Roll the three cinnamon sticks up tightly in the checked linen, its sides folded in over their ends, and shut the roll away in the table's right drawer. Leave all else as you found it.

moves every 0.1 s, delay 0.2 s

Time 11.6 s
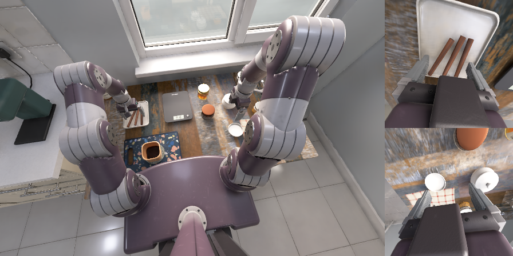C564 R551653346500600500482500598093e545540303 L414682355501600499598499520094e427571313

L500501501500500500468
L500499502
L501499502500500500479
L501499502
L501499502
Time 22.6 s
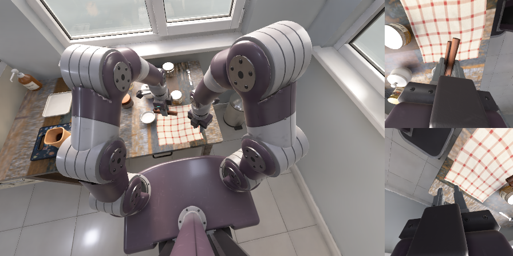C564 R507654321501600499419501559025e526537290 L464655345500600499485499401023e456548297

hold
hold
hold
hold
hold
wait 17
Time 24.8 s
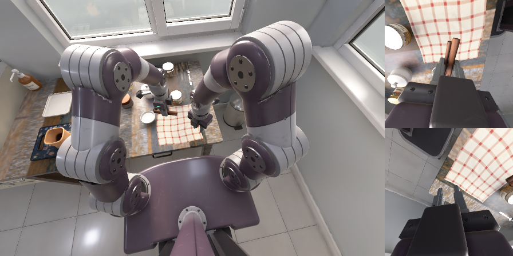C564 R507654321501600499419501559025e525537290 L464655345499600499485499401023e456548297

hold
hold
hold
hold
hold
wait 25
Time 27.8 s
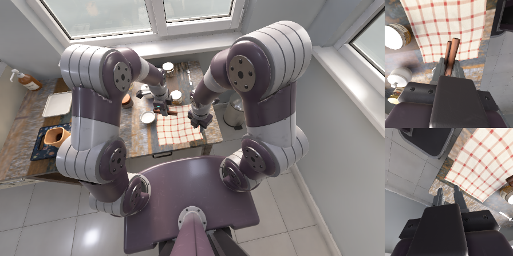C564 R507654321501600499419501559025e525537290 L464655345499600499485499401023e456548297

hold
hold
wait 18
L509516499500510500500
L519533499500520500500
L523539500501523499500
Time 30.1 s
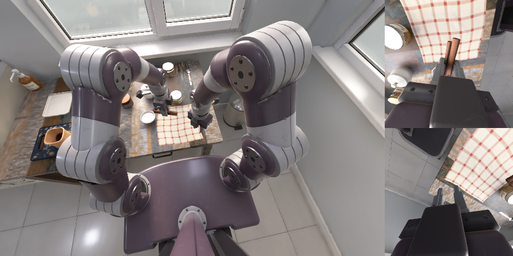C564 R507654321501600499419501559025e526537290 L465655345500600499484499401023e457550298

R501502500 L523539500501523499500
R502518502 L521537499501522499500
R504535505 L517534499501518499500
R506543507 L510528499501510499500
R506544507501501500500 L503520499
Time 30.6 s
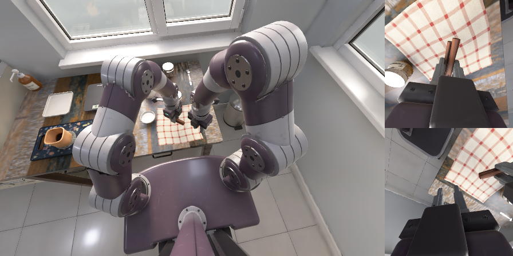C563 R507658322501600499419501559025e524539293 L475674345499600499448499414023e464561307

R505541504 L500513499501501500500
R503534502 L500507499500500500510
R501521501 L500502499500500500500
R500509500 L500498499500500500519
R500503499 L500496499
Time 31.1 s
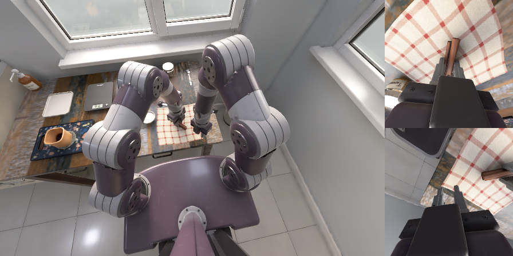C564 R510680324501600499419501559025e517554311 L478685345500600500441500419031e467568310

R500502499 L500493499
R500503500 L499481499
R500503499 L498469501500498500497
R500502499 L493471506500489500500
R500502499 L487480511500479500494
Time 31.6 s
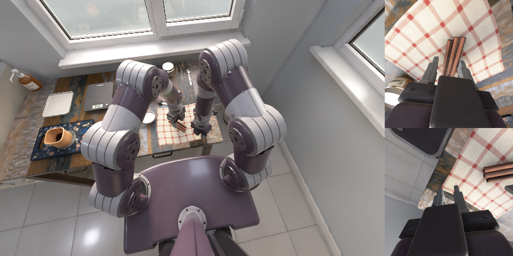C564 R510683325501600500419501559025e515557313 L478681345500600500441500419050e466565309

R500503499 L482490516500471500500
R500503500 L479496518500466501496
R500503500 L477498519500464501500
R500502499 L477499519501464500496
L477499519501464500500
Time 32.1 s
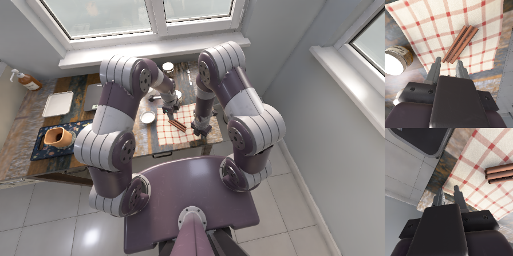C564 R510685325501600500419501559025e515559314 L470672352500600500479500402039e460561308

L477498519501464501496
L477498519500464501500
L478498519500464501495
R500500499 L478498519501464501500
L479499518501466500500
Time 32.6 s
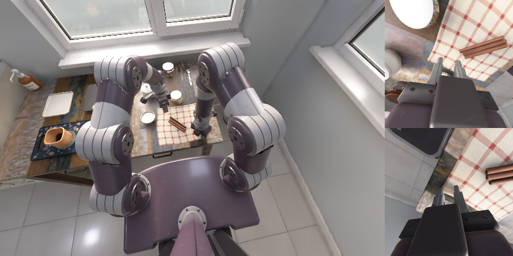C564 R510686325501600500419501559025e515559314 L456671364500600500552500414026e452566314

L487499511501479500500
hold
hold
hold
L500499499
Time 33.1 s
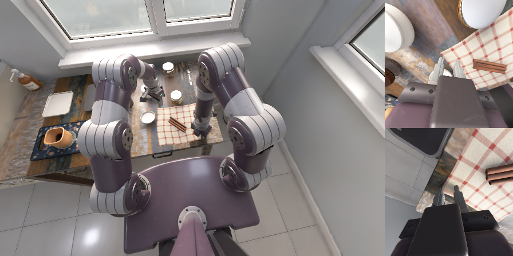C564 R510686324501600500419501559025e515559314 L449671370499600500581501441026e449569316

hold
hold
L500499499
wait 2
R500500499 L497513498
R500502499 L495527497
R500503500 L496529498
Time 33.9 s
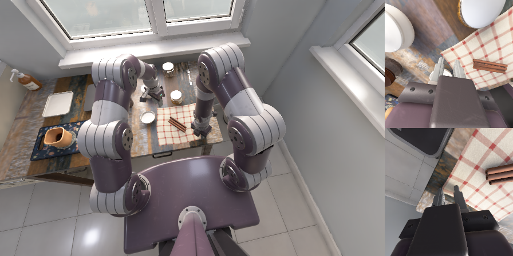C564 R510686325501600500419501559025e515559314 L449671370499600501580501440026e449569316

R500502500 L499523498
R500503499 L500515498
R500504500 L500509499
R500505500 L500506500
R500506500500500500490 L500505500
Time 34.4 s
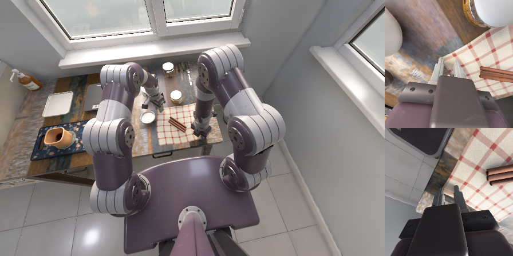C564 R510687325501600500420501559025e515560314 L448684369499600501580501440026e448577320

R498507501500500500490 L500505500
R496507502500500500492 L500505499500500500487
R494507504500500500492 L502505498
R494508505 L504506496500500500493
R495508504500500500495 L505506495499500500494
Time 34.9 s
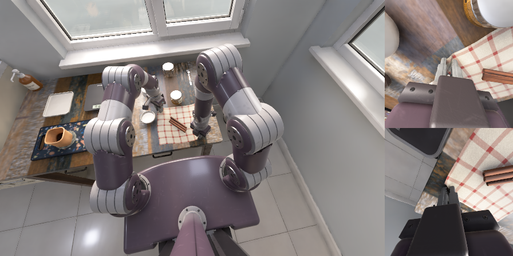C563 R508687326501600500420501559006e514561316 L448686370499600501580501440012e448579322

L505506495
L504506496499500500495
hold
hold
hold
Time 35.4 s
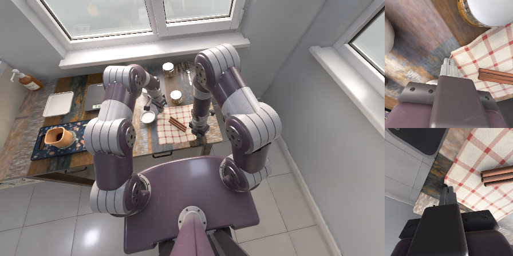C563 R507687327501600500420501559001e513561316 L450686369499600501580501440002e449578321

hold
L506494494
L512482490
L520472486
L528471479
L534481474
L536493473
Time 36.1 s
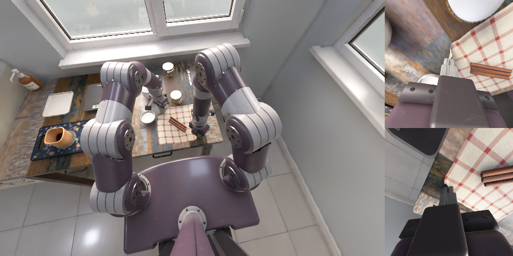C563 R507687326501600500420501559001e513560316 L455679365499600501580501441002e452571317

L533504475
L529511478
L525515481
L520514485500500500511
L512507491
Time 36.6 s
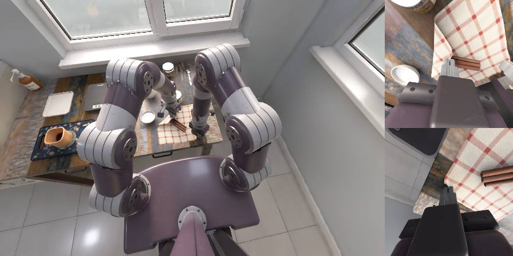C563 R507687327501600500420501559001e513561316 L474678351499600501580501440002e464566310

L505500496500500499514
L502497499
L500495500
L499483499
L497473496500502500500
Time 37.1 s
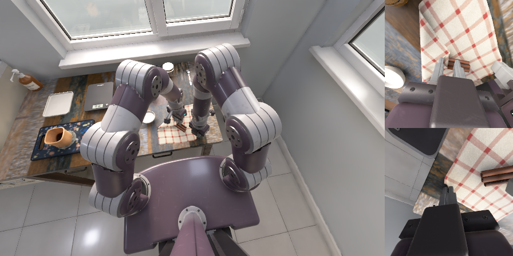C563 R507687327501600500420501559001e513561316 L478680347499600501580501441026e466565309

L493478489499514500500
L488490482499528500500
L485497478499534500500
L484499477499534500500
L483500476499534500500
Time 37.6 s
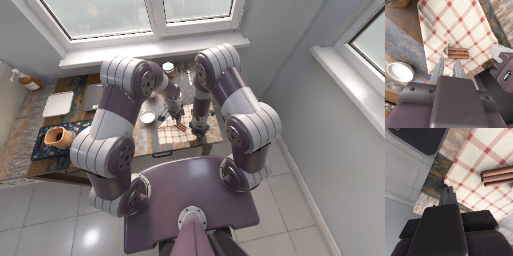C563 R507687327501600500420501559001e513561316 L476671343500600501566501425026e464558304

L483500476500535500500
L483500475499535500500
L483500476499535501500
L484500476499534501500
L484500476499534500500
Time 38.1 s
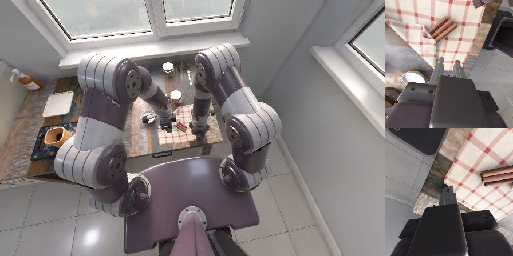C563 R507687327501600500420501559001e513561316 L466671328500600500500500400026e458552296

L483500476499535500500
L485500478500533500500
L491500486499520500500
L496500495499507500500
hold
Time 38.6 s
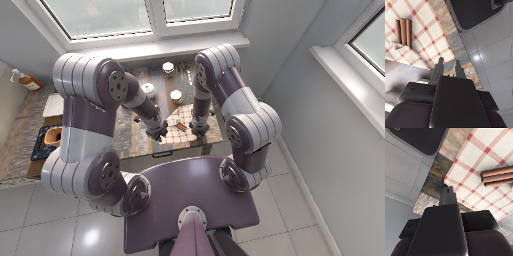C563 R507687327501600500420501559001e513561316 L458671316500600500446500416026e454549292

hold
hold
hold
L500500502
hold
L500500502
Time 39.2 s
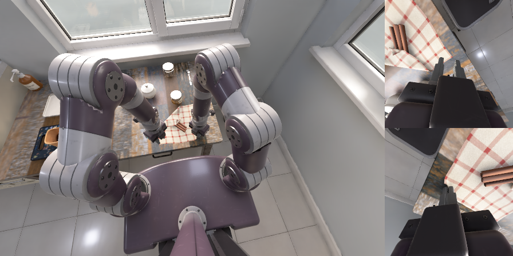C563 R507687327501600500420501559001e513561316 L457671315500600500441499420026e454548292

hold
hold
hold
R495495504
R489483509
R480473515
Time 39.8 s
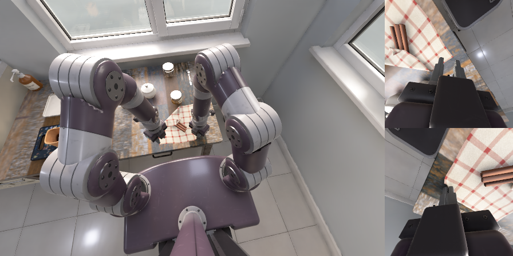C563 R507687327501600500420501559001e513560315 L457671315500600500441499420026e454549292

R473471519
R467481523
R464493525
R466505525500500501500
R470512522
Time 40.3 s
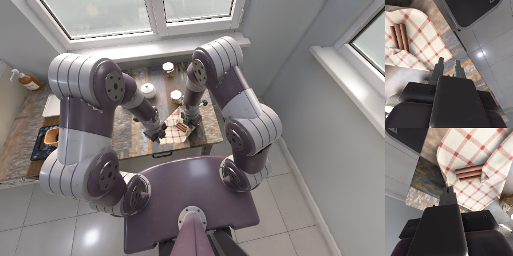C563 R494675337501600500420501559001e509556312 L457671315500600500441499420026e454548291

R475515518
R480513514501500501511 L500502500
R489507508 L499514504
R496500503501500501519 L498525508
R499497501 L498527506
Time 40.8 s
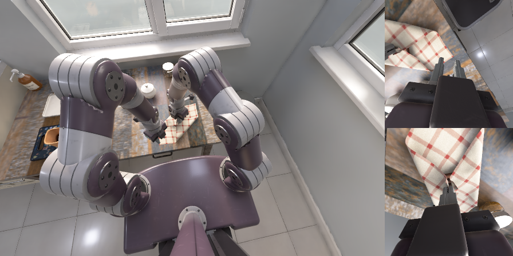C564 R480682347501600499420501559012e502565317 L457672315500600500441499420026e454550293

R500495501500500500500 L499524503
R502483500 L500516500
R506472501500502500500 L500509499
R518474504500514500500 L501505499
R530483507500528500500 L501505499
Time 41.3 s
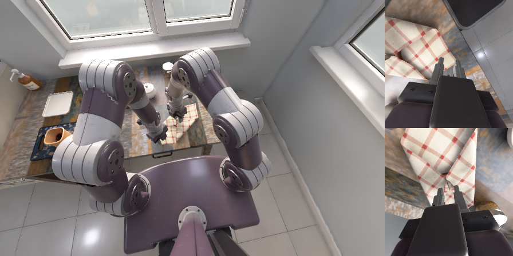C564 R479678347501600500420501559025e503563316 L457684318500600499441499420026e455559301

R536490510500534500500 L501505500
R539492511500535500500 L500505500500500500487
R540493510500535500500 L501505502
R540493511500535500500 L503505504500500500490
R540493511500535499500 L504505504500500500493
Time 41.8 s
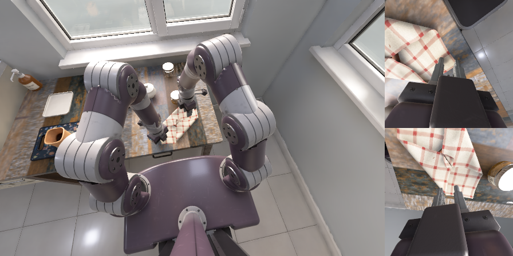C563 R496668353500600500461500592025e517554316 L457686319500600500441500420015e455561303

R539492511501535499500 L504506504500500500492
R540492511501535499500 L503506502499500500495
R540492511500534500500
R540492511500535500500 L501506500500500500500
R537493510500533499500
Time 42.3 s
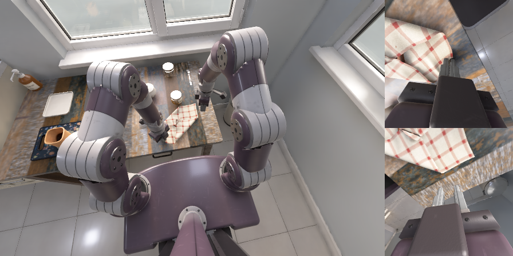C563 R517664360500600501526499597025e529552318 L458686321500600499441499419002e456561304

R523496507500520499500
R508499503500507499500 L500506499
hold
hold
hold
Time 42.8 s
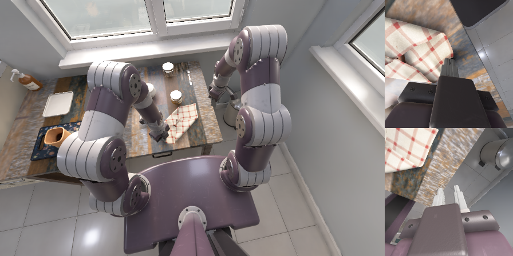C563 R530662363500600501559499580025e534551318 L458686321500600500441500420002e455561304

hold
hold
R499499501
hold
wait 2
L502493502
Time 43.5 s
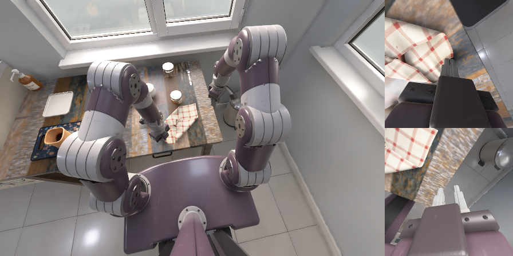C563 R529662363501600501559499581025e534551318 L458686321500600500441500419002e456561304

L505481506
R500499499 L510469513
L515464518
L519466523
L522471529
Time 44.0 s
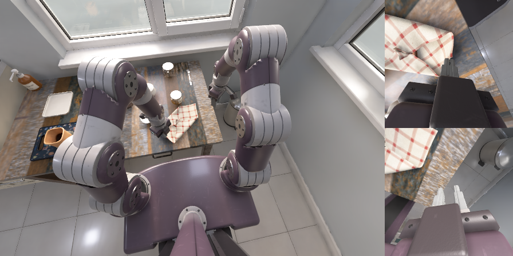C564 R530662363501600501559499581025e534551318 L461676324500600500441500419002e456556299

L525479534
L527488536
L527502536
L526514534
L525521533
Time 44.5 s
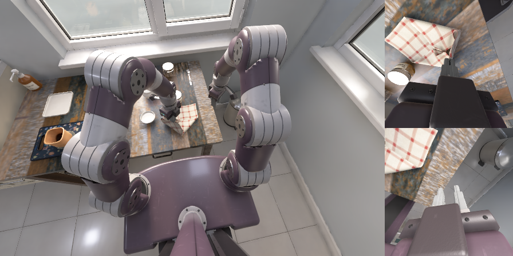C564 R530662363501600501559499581025e534551318 L474665342499600499441499419002e461553299

L523523531
L518523524
L514521518
L511521514
L509519512501500500511
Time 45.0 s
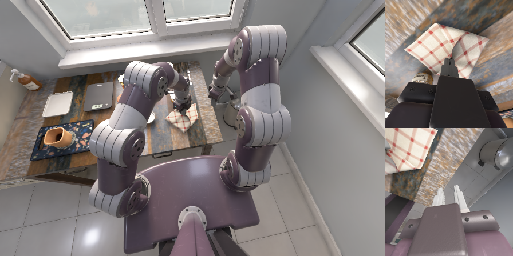C564 R529662363501600501559499581025e534551317 L487678359499600499441499419002e470572313

L506510508
L502502503501500499519
L500497500
L500494500
L499479499
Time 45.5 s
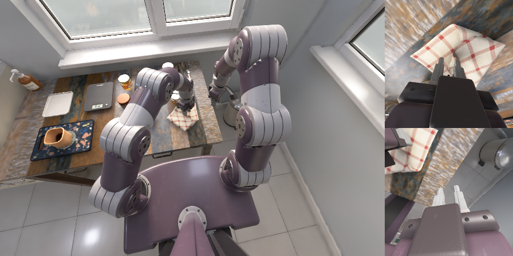C564 R529662363501600501559499581025e534551317 L490682363500600500441499419026e472577315

L497464496
L492459487
L485461478
L478465473
L472469471499499501500
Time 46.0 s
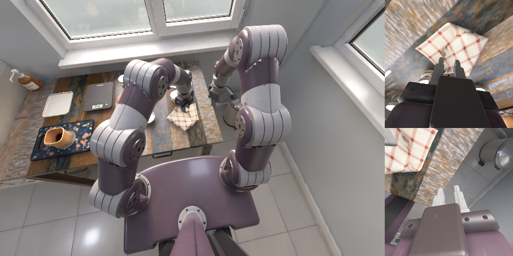C564 R529662363501600501559499581025e534551317 L487666358500600500441500419026e468563308

L466477472499495501500
R496500501 L460486474499491500500
R480506509 L455491476499488500500
R462511518 L452495477499488501500
R454514522 L450496478500488501500
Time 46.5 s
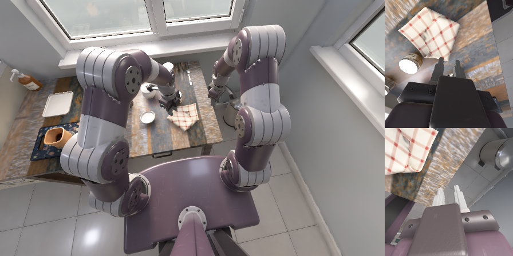C563 R526663365501600501559499580025e532553320 L468655345500600500451500413026e457549296

R453515522 L450496477499488500500
R453515522 L451496477499487500500
R456513520 L452496477500487501500
R472508512 L452496477500488501500
L451496477499488501500
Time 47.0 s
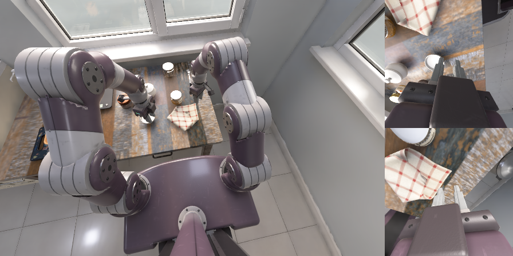C564 R504671376502600500559499581025e521563327 L445653334501600500470501405026e447544289

R499499500 L451496477499488501500
L452496478500488501500
L452497478500487501500
L455497479499488502500
L471498486499493502500
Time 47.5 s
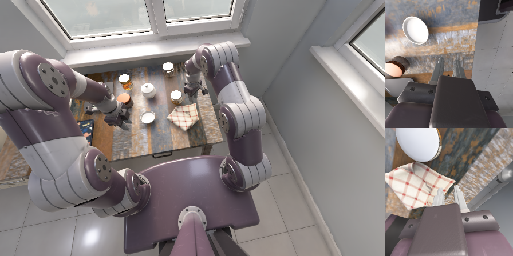C564 R499672378501600501559499581025e517568329 L419651323501600501492501400026e436541281

hold
L499499499
hold
hold
hold
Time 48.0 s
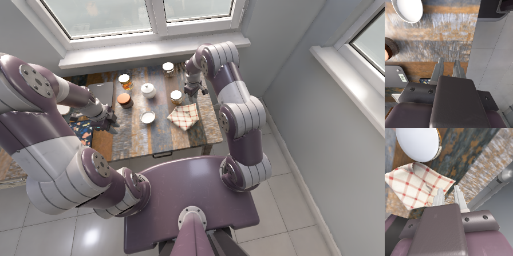C564 R499672378501600501559499581025e517568329 L409651318500600500500500400026e431541279

R501499499 L501499498
hold
hold
R501499499 L500499499
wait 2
R502513498 L501499499
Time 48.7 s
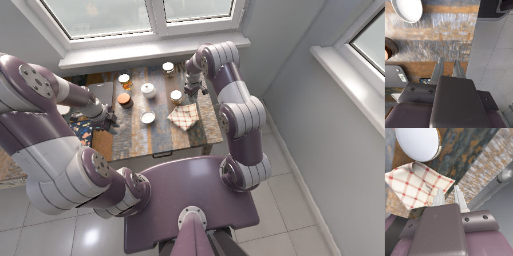C564 R500672378501600501559499581025e517568329 L409651318500600500500500400026e431541278

R504526496
R504529497
R502524498
R500515499
R500508499
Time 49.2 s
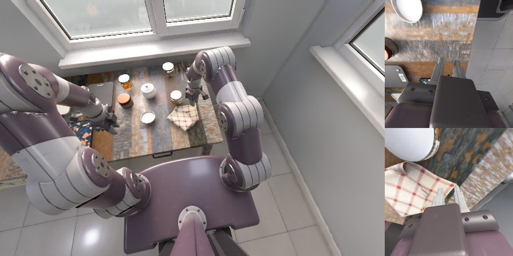C564 R501684377501600500559499581025e517574332 L409651318499600500500500400026e431541278

R501505499
R501505499
R500506499
R500505499500500501487
R499505497
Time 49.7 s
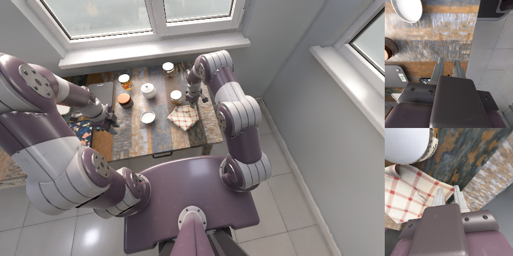C564 R501687377501600501559499581025e516577333 L409651318499600500500500400026e431541279

R498506495500500500493
R496506493500500499494
R497506493500500500495
R498506494
hold
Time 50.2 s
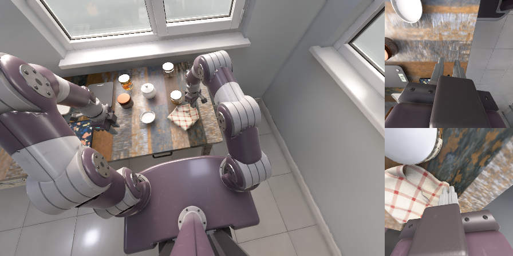C563 R499687376501600501559499581001e515577333 L409651318499600500500500400026e431541279

hold
hold
R498493493
R495479489
R489464484
R485460477
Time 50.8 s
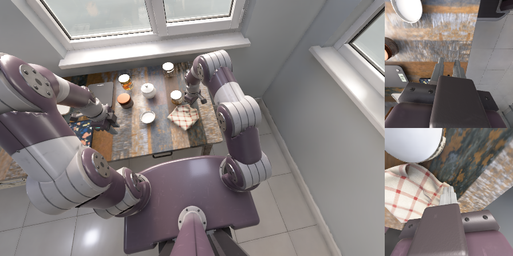C564 R498685373501600501559499581001e515573330 L409651318500600500500500400026e431541278

R479465470
R475473465
R472481461
R469487458
R469497458
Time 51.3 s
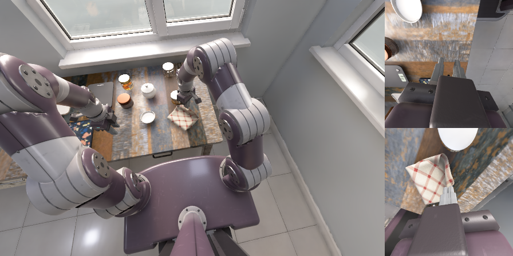C564 R489669361501600502559498581001e512560319 L409651318500600500500500400026e431541279

R470508458
R472517460
R473522462
R476522467
R480519472
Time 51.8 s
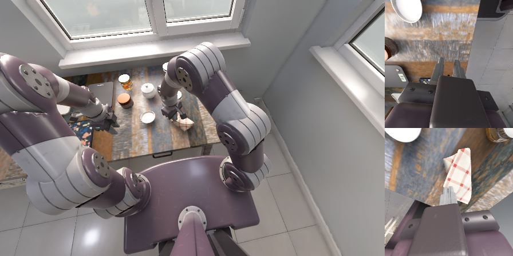C563 R472671338501600502559498581001e499558307 L409651318499600500500500400026e431541279

R483516476 L501499499
R485515478
R485514479
R487513481499500501512
R492507487
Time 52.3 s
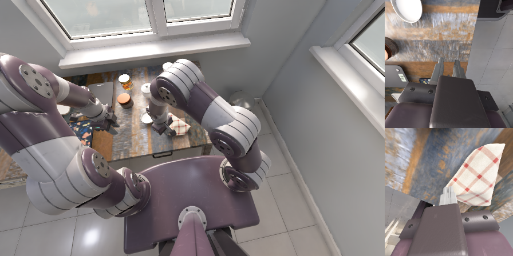C563 R462681324501600501559498581001e490564302 L409651318500600500500500400026e431541279

R497500494500500500513
R500496498
R500493499
R501481499
R504470502500500501512
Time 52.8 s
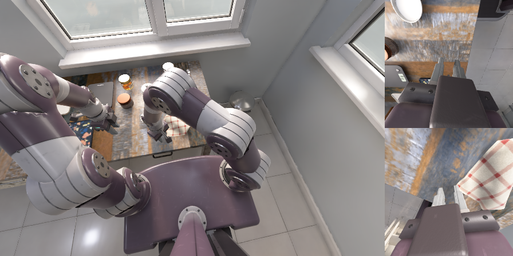C563 R459683320501600501559498581025e488565300 L409651318500600500500500400026e431541279

R512471513
R520480524500500500514
R525488533
R529491537500500500514
R531493539
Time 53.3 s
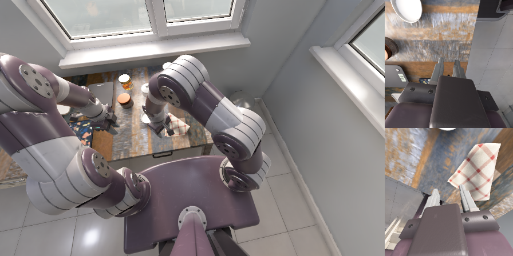C563 R463672325500600501559499581051e495557301 L409651318500600500500500400026e431541279

R529494536500500499500
R519496522
R507498508
R501499501
hold
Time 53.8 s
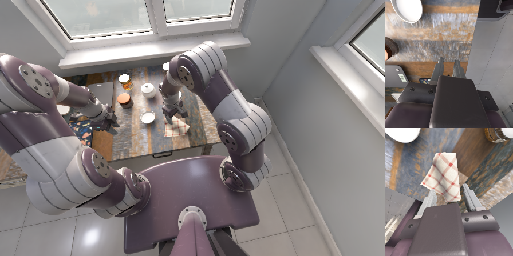C564 R476668343500600500559500581065e504556309 L409651318500600500500500400026e431541278

R502503500500500500503
R507520502
R510537503
R507539500
R502530496501499501500
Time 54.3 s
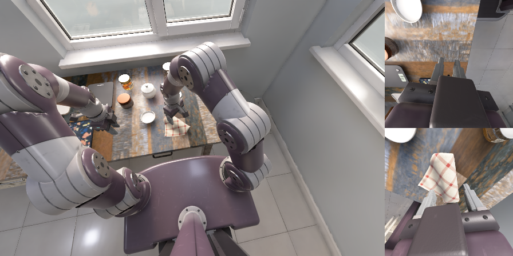C563 R478674344501600500559500581068e503562314 L409651318500600500500500400026e431541279

R499518495
R499510496500500500479
R499504498
R499501500500500500461
R498499501
